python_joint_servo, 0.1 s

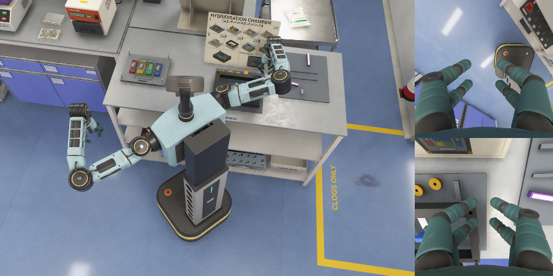R joints 62 128 -78 96 -74 78 -78, 186 -650 102, 1 0 -100, -70 -72 -1, 18, tips 19 -17 131, 19 17 131, -19 17 131, -19 -17 131. L joints 117 94 -100 127 -81 105 -56, 338 369 162, 0 0 -100, 0 -100 0, 38, tips 19 27 131, 19 -27 131, -19 -27 131, -19 27 131. Torso joints 664. Base. Camera -643 440 1660, 37 -31 -88, -59 -80 3
right.servo_j([1.084, 2.230, -1.353, 1.670, -1.287, 1.368, -1.354])
right.gripper.move(0.018)
right.move_thumb(0.019, -0.017, 0.131)
right.move_index(0.019, 0.017, 0.131)
right.move_middle(-0.019, 0.017, 0.131)
right.move_ring(-0.019, -0.017, 0.131)
left.servo_j([2.048, 1.642, -1.751, 2.218, -1.415, 1.826, -0.971])
left.gripper.move(0.038)
left.move_thumb(0.019, 0.027, 0.131)
left.move_index(0.019, -0.027, 0.131)
left.move_middle(-0.019, -0.027, 0.131)
left.move_ring(-0.019, 0.027, 0.131)
torso.move(0.664)
base.move(0.000, 0.000, 0.000)

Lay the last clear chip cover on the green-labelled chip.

right.servo_j([1.105, 2.252, -1.426, 1.493, -1.261, 1.373, -1.566])
right.move_thumb(0.019, -0.016, 0.131)
left.gripper.move(0.037)
left.move_ring(-0.019, 0.028, 0.131)
